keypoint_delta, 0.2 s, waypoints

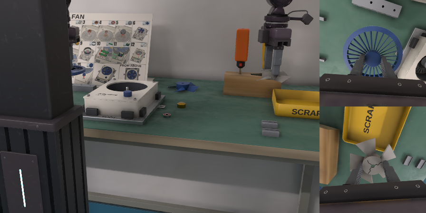R 332 210 1015, -1 100 0, 10 0 -99, 48. L -313 220 1113, 0 100 0, 100 0 -7, 37. Base. Camera 337, 0 31 95, 100 0 0

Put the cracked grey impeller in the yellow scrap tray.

R552501495503500490501500509 L500500500490500500509500499 B500500500
